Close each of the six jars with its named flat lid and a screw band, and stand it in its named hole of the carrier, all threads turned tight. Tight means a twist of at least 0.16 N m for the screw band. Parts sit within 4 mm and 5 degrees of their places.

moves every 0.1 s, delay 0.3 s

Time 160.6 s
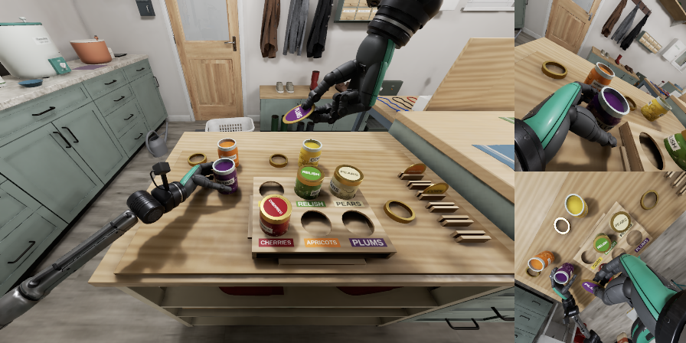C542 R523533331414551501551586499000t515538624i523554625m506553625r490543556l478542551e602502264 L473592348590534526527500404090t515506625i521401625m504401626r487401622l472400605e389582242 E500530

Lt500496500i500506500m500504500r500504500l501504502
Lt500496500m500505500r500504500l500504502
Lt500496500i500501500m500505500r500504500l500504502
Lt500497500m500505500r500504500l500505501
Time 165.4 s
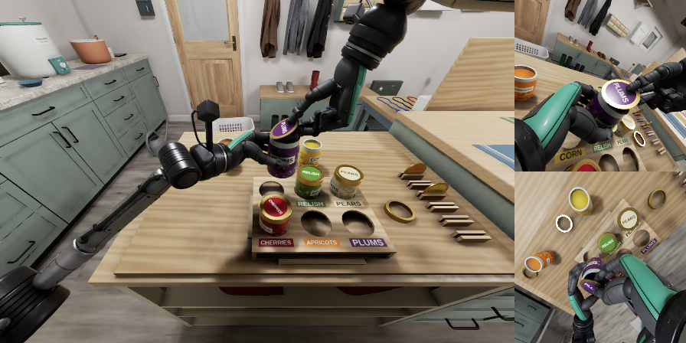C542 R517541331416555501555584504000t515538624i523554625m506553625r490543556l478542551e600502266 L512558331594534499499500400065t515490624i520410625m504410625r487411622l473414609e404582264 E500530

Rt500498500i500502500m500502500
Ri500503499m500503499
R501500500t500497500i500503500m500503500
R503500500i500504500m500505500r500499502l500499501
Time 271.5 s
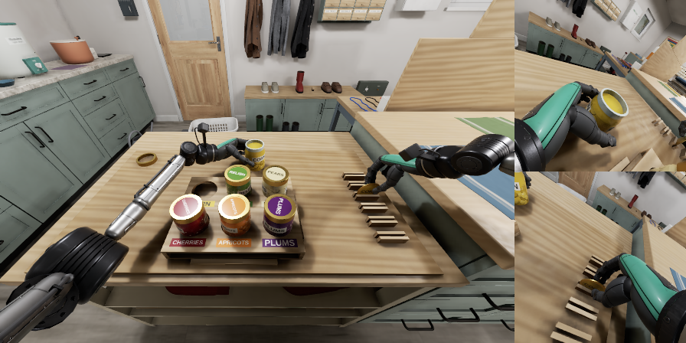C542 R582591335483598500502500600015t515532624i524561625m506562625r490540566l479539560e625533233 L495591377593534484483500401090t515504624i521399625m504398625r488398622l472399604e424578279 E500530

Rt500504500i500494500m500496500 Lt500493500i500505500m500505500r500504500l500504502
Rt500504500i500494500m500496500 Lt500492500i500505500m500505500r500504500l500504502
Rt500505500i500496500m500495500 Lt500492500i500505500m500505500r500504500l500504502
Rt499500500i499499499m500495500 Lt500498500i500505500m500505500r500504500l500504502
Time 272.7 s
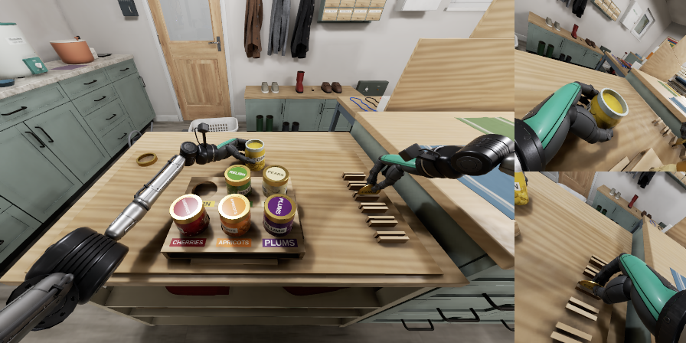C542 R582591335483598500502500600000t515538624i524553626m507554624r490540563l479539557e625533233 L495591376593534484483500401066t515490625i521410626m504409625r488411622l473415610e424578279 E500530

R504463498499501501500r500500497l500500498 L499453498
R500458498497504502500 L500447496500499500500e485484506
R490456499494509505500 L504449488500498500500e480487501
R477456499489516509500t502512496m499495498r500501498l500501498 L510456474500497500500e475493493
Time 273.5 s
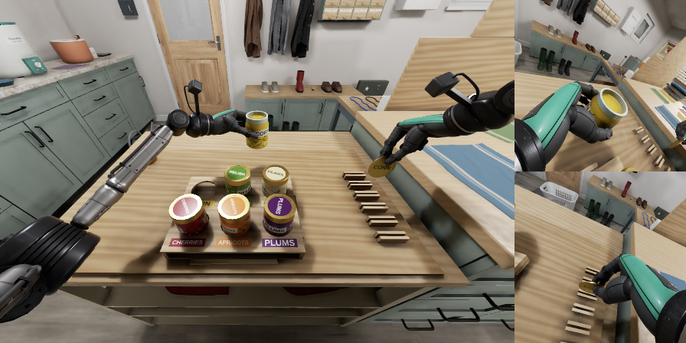C542 R578564334473596493518512598000t515538624i524552626m507555625r490540558l479540553e624528235 L498562369593535487486500401065t514490625i520410625m504409625r487410622l473416611e414570280 E500530

R462463497482525514500 L523495445500496499500
R462463497482525514500r499501499l500501499e479472524 L520496451500496499500
R461464496482526514500e478472521 L516496461500497499500
R461465496482526513500 L511496473500498500500
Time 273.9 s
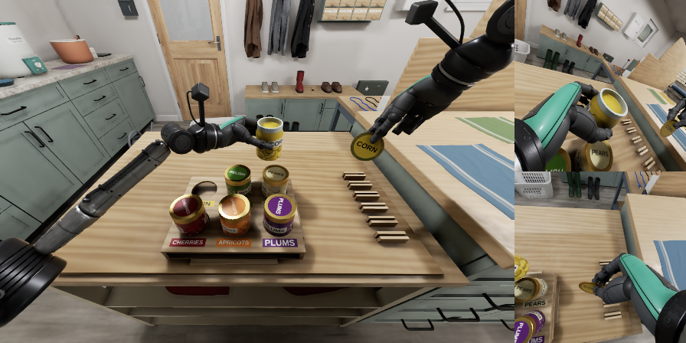C542 R561548333451586484546541578000t515538624i524552626m506555625r490541557l478541552e618517248 L507559347594535494494500400065t514490625i520410625m504409625r487410622l473416611e403573272 E500530

R461472496483525513500 L506497484500499500500t504468493
R460482497483525514500
R462494497483524513500
R466503498485521511500
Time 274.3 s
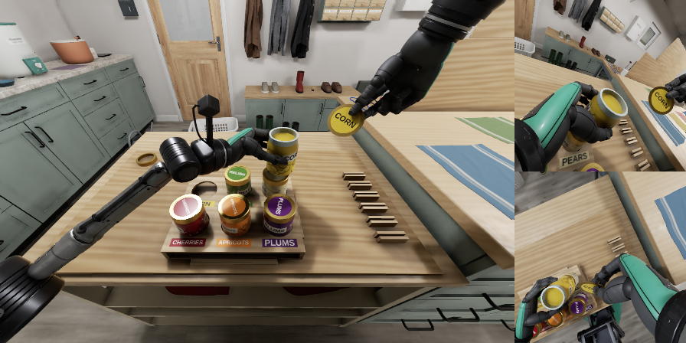C542 R545533332430570486559567544000t515538624i524552626m506555625r490542556l478542551e610506257 L512558333594535499499500400065t514490625i520410625m504409625r487410622l473415610e402578267 E500530

R472509498489516509500e494499506 L500499499
R480509498493511507500
R489506499496506504500
hold
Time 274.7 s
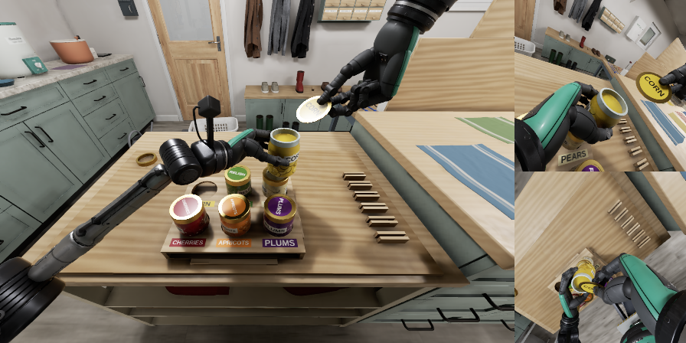C542 R529531331417556497555583508000t515538624i524552626m506555625r490542556l478542551e604503263 L513558332594534499499500400065t515489624i520410625m504409625r487410622l473415610e403579266 E500530

hold
R500499499500500500500
Rt503512496r500501499
hold
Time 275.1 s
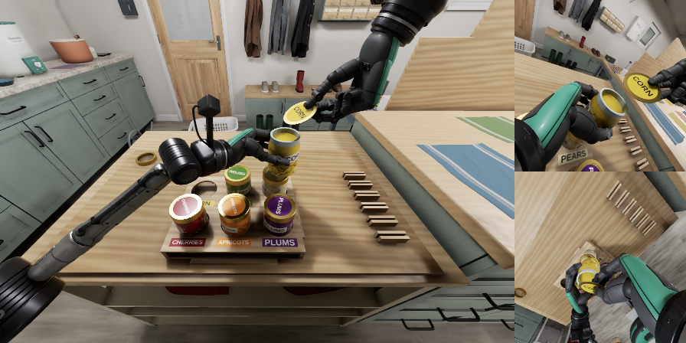C542 R525533331414551501551586500000t515538624i524552626m506555625r490542556l478542551e603503264 L513557332594534499499500400065t515489624i520410625m504409625r487410622l473415610e403579266 E500530

hold
R495504500498502499500
R490509501496503498500
R485512502494504497500
R485513503493504496500
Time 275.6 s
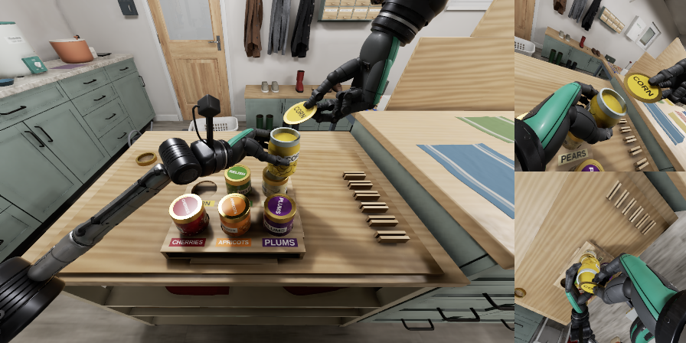C542 R525533331414551501551586500000t515538624i524552626m506555625r490543556l478542551e603503264 L513557332594534499499500400065t515489624i520410625m504409625r487410622l473415610e403579266 E500530

R488513502494503497500
R494511500497502498500
R498506499
R500502499500501500500
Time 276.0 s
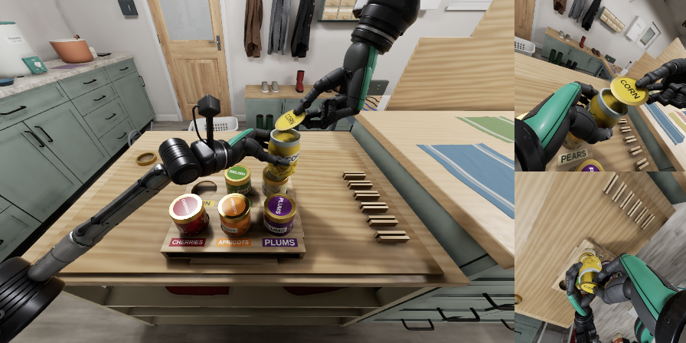C542 R520537332417555501555583490000t515538624i524552626m506555625r490543556l478542551e598502268 L513557332594534499499500400065t515489624i520410625m504409625r487410622l473415610e403579266 E500530

hold
hold
Rt502509497i498494498m500496498
R501500499t501503499i499498499m500499499
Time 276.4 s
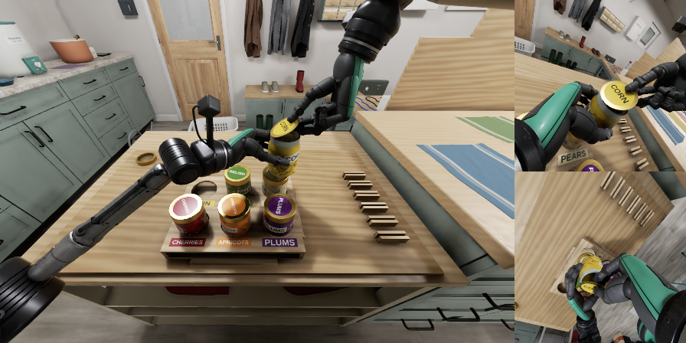C542 R518541332417556501556582487000t515538624i524552626m506555625r490543556l478542551e596502270 L513557332594534499499500400065t515489624i520410625m504409625r487410622l473415610e402579266 E500530

Rt500499500i500501500m500501500
R501501499t500499500m500502500
Rt500498500i500502500m500502500
R501501500t500498500i500502500m500503500
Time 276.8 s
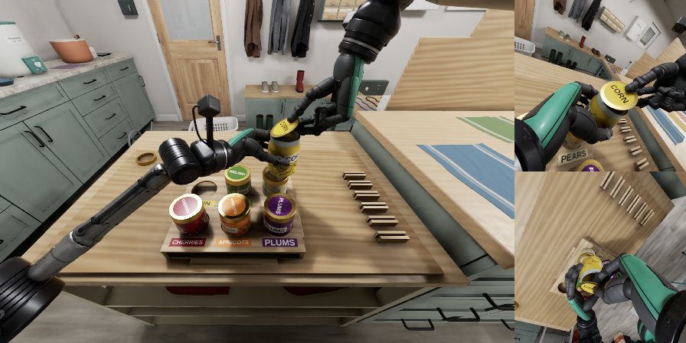C542 R518541332417556501556582487001t515538624i524552626m507555625r490543556l478542551e597502270 L513557332594534499499500400065t515489624i520410625m504409625r487410622l473414610e403579266 E500530

R503500500t500495500i500506500m500505500r500499501l500499501
R506500499t500497500i500507499m500503500r500499502
R508501499r500500505l501498505
R508502499r500499504l501499504
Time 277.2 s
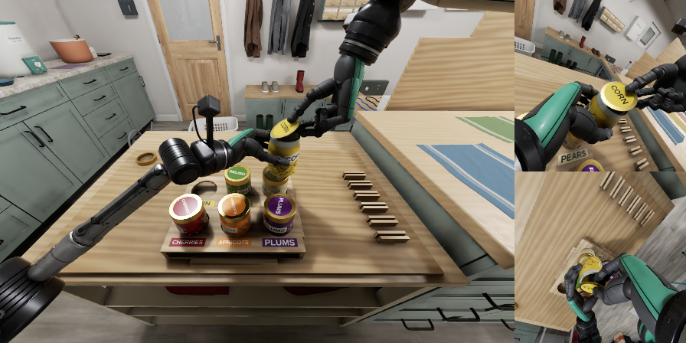C542 R518541332417556501556582487005t515536624i524555626m506557625r490543556l478542551e597503269 L513557332594534499499500400065t515489624i520410625m504409625r487410622l473414610e403579266 E500530

R509503499i500501500r500499507l501498506
R510503499e504499496
R511501499r500499505l500499504
R512497499m500501501r500500502
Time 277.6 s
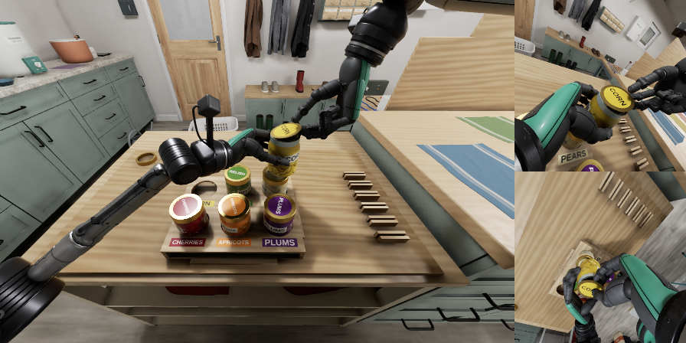C542 R521542332417556501556582487013t515533624i524561625m506560625r490542560l478540554e599504269 L513557332594534499499500400065t515489624i520410625m504409625r487410622l473414610e403579266 E500530

R509498499
hold
Lt502468494r501505500
hold
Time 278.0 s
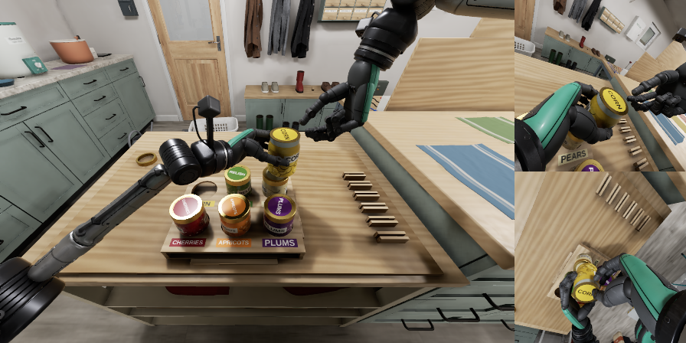C542 R526543332417556501556582487013t515533624i524561625m506560625r490540566l478539559e601504267 L513558332594534499499500400065t515489624i520410625m504409625r487410622l473414610e403579266 E500530

hold
hold
B500502500
B500508500
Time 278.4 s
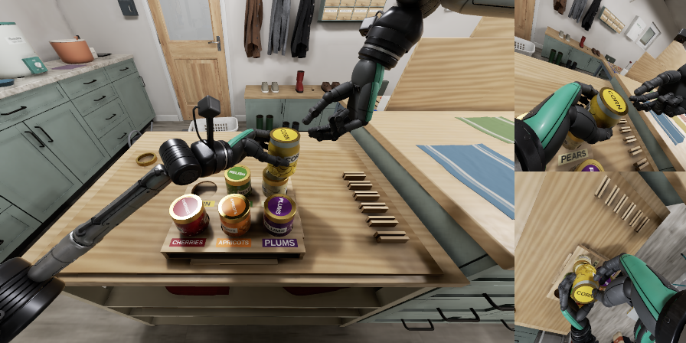C542 R527543332417556501556582487014t515533624i524561625m507561626r490541566l478539559e601504266 L513558332594534499499500400065t514490624i520410625m504409625r487410622l472414610e403579266 E500530

B500517500
B500526500
B500535500
B500543499
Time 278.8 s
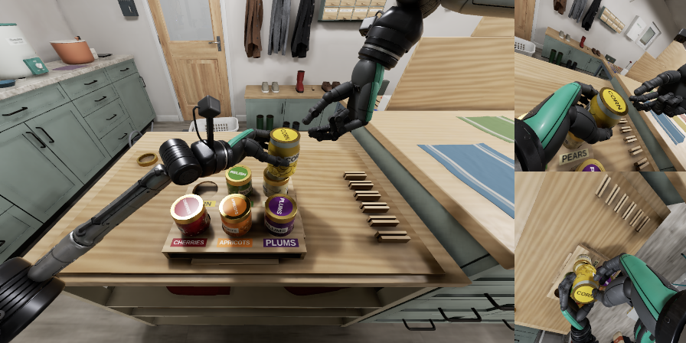C542 R527543332417556501555582487014t515533624i524561625m507561626r490541566l478539559e601504266 L513558332594535499499500400065t514490624i520410625m504409625r487410622l472413610e402579266 E500530

B500550499
B499555499
B499560500
B499564499
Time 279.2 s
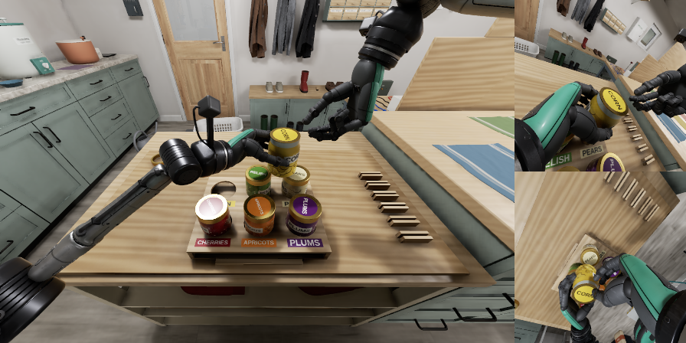C542 R527543332417556501555582487014t515533624i524561625m507561626r490541566l478539559e603504266 L513558332594535499499500400065t514490624i520410625m504409625r487410622l472413610e405579266 E500530

B500566499
B500567499
B500567500
B500566499
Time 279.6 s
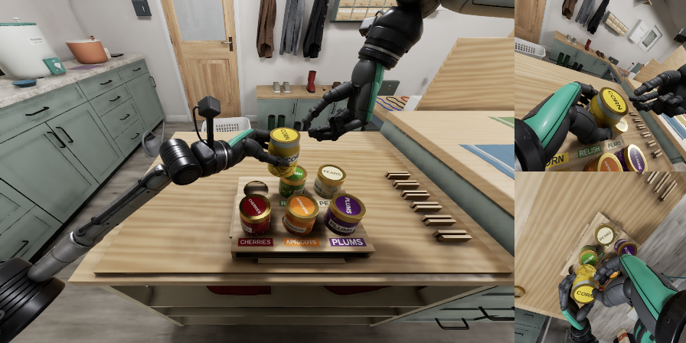C542 R527543332417556501556582487014t515533624i524561625m507561626r490541566l478539559e605504266 L513558332594535499499500400065t514490624i520410625m504409625r487410622l472413610e406579266 E500530

B499564499
B499560499
B499554500
B500548500
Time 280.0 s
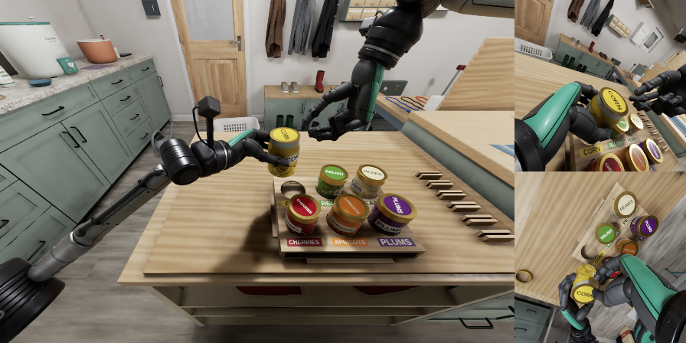C542 R527543332417556501556582487014t515533624i524561625m507561626r490541566l478539559e605504266 L513558332594534499499500400065t514490624i520410625m504409625r487410622l472413610e406579266 E500530

B500541500
B500533499
B500524500
B500516500
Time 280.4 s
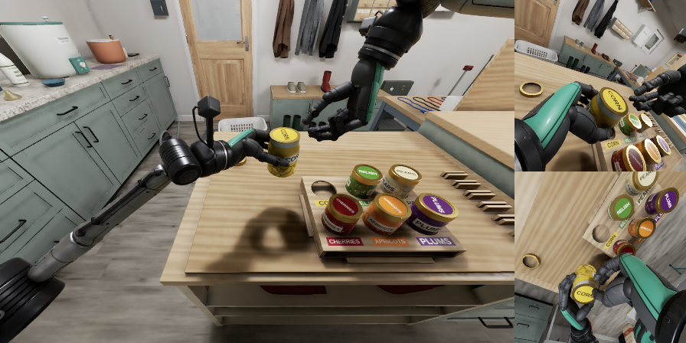C542 R527542332417556501556582487014t515533624i524561625m507561626r490541566l478539559e604504266 L513558332594534499499500400065t514490624i520410625m504409625r487410622l472413610e405579266 E500530

hold
hold
hold
hold
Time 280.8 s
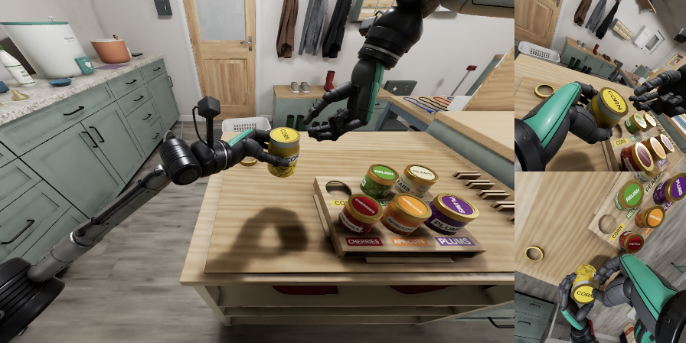C542 R527542332418557501556582487014t515533624i524561625m507561626r490541566l478539559e602504266 L513558332594534499499500400065t514490624i520410625m504409625r487410622l472413610e403579266 E500530

Lt504468494m500509500
hold
hold
hold
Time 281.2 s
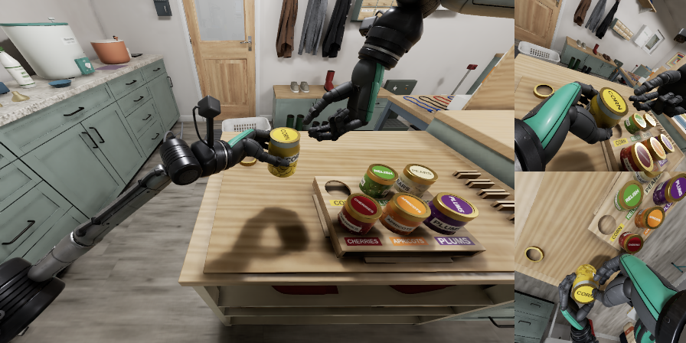C542 R527543332417556501556582487014t515533624i524561625m507561626r490541566l478539559e601504266 L513558332594535499499500400065t514490624i520410625m504409625r487410622l472413610e402579266 E500530

hold
R505496500502497499500t500494500i500505500m500505500 L494499501500499500500
R509493501504493498500t500489500i500511500m500511500 L486498503500497500500
R511490504507487496500t500484500i500516500m500516500 L476498505500494500500
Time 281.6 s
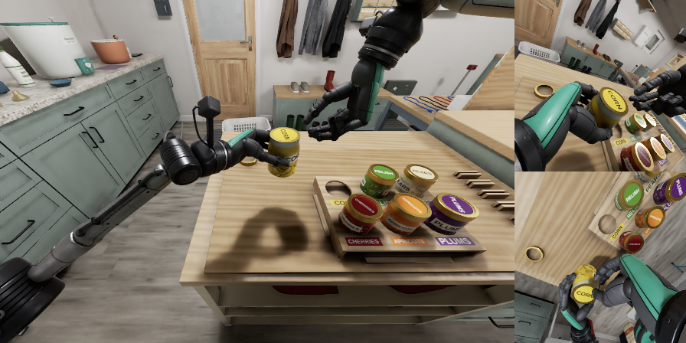C542 R527543332417556501556582487014t515533624i524561625m507561626r490541566l478539559e601504266 L513558332594534499499500400065t515490624i520410625m504409625r487411622l472413610e402579266 E500530

R508492508509482494500t500482500i500518500m500518500 L468498507500492500500
R496500518512477492500t500481500i500518500m500518500 L459498510500490500500
R483510527515473491500t500481500i500518500m500518500 L452498512501489501500
R473517533516471490500t500483500i500516500m500516500e468498525 L448499513500488501500
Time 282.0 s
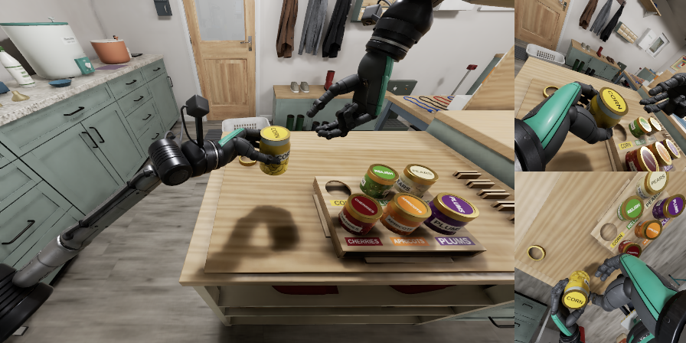C542 R530540333420560494560580500039t515520625i524574625m507574626r490541566l478539559e601504266 L506558334594535504505500400065t515490624i520410625m504409625r487411622l472413610e399578264 E500530

R468520535516471490500e463499526 L448499513500488501500e474485477
R466521536516471490500e461503526 L449498512500488500500e476483477
R466522536516471491500e461507524 L449497512501488500500
R466522535517471491500 L449498512500488500500
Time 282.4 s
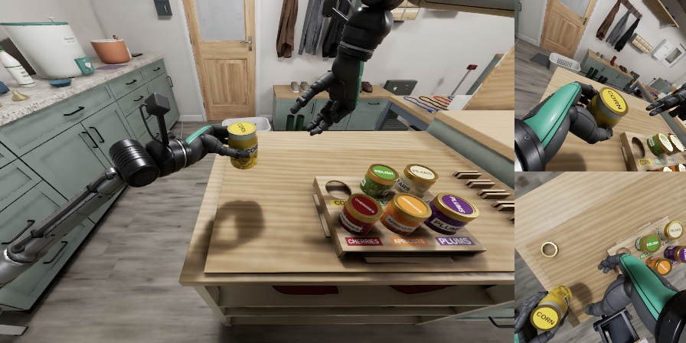C542 R524545344434572478561568539083t515498625i524596626m507596626r490541566l478539559e592503274 L486557340591536519521500402065t515490624i520410625m504409625r487411622l472413610e390575255 E500530

R466522535517471491500 L450498512500488501500
R465522535517471491500 L456498511500489501500
R465522535517471491500 L464498509500491501500
R466522534517472491500 L474499506500494500500
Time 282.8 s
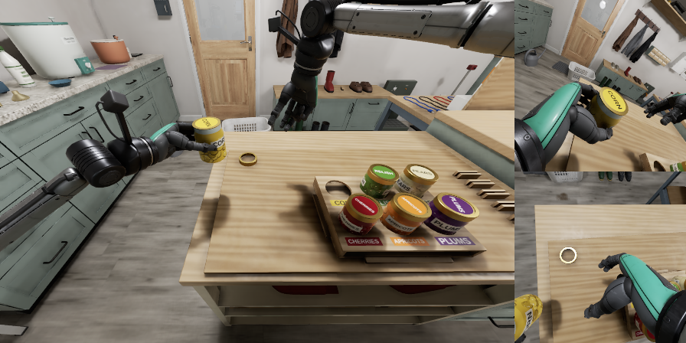C542 R511554359455585472544548575089t514495625i524598625m507598626r490541566l478539559e576506284 L465557346587536535537500407065t515490624i520410625m504409625r487411622l472413610e381568246 E500530

R467523533517472491500 L482498504500496500500
R471527528516471490500 L491498502
R476530522516472491500e475521505 L497498500501499500500
R484531515515475492500e490516503 L501499499
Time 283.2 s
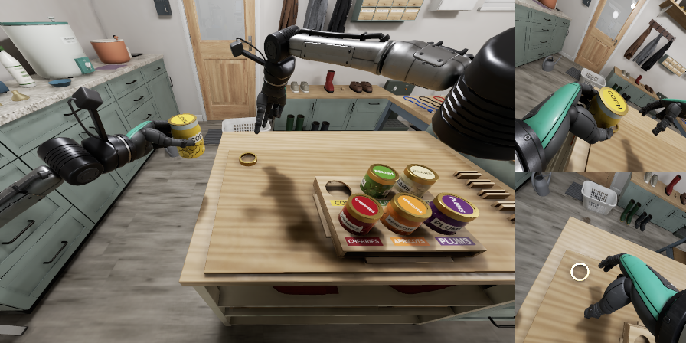C542 R498564374478595478513525596089t515495625i524598625m507598626r490541566l478539559e560513291 L451557350582537544547500412065t515490624i520410625m504409625r487411622l472413610e377564240 E500530

R491530508513479494500e502513503 Lt502468493i501519499r500505500
R495525503509484496500
R498517501506489497500
R499509499
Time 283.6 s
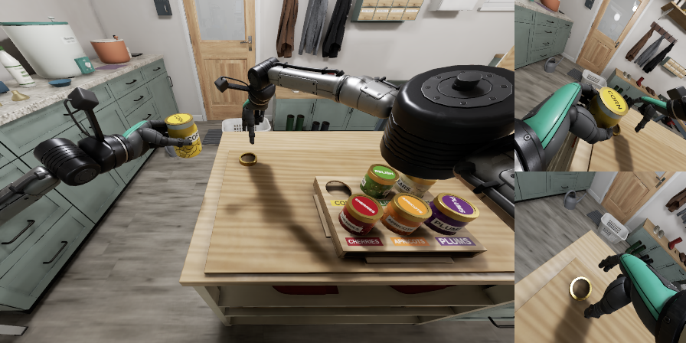C542 R491576382496600493477506597089t515495625i524598625m507598626r490541566l478539559e548522293 L450557351581536546549501413065t515490624i520410625m504409625r487411622l472413610e376563239 E500530

R500502499502499500500
hold
hold
hold
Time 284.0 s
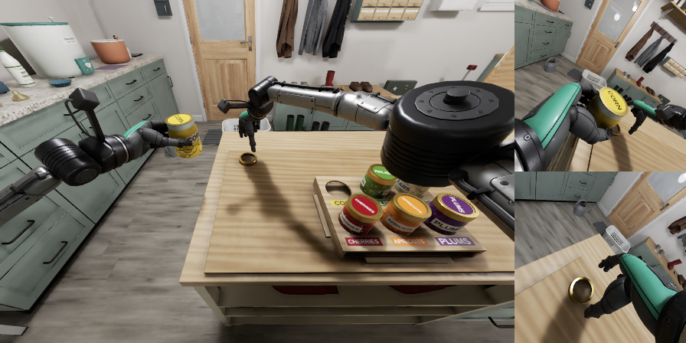C542 R490583383500600499464501593089t515495625i524598625m507598626r490541566l478539559e550526294 L450557351581536546549501413065t514490624i521410625m504409625r487411622l472413610e376564239 E500530

hold
R500504499
R500511499
R500519500
R499525500
